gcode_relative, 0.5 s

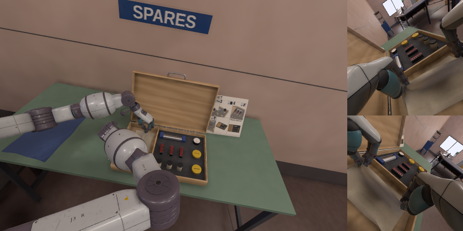R 704 -182 85, 0 0 -100, 59 -81 0, 0, tips 23 48 153, 30 63 155, 7 59 153. L 895 -94 84, -1 0 -100, -41 91 0, 0, tips 16 -59 149, 31 -66 154, 5 -71 155. Base. Camera 296 -563 928, 67 31 -67, 52 -84 13

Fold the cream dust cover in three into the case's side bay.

T1 G91 G1 X12.5 Y-26.1 Z-33.2 A0.0 B0.0 C0.0 S0.5
T2 G91 G1 X12.5 Y-25.9 Z-33.1
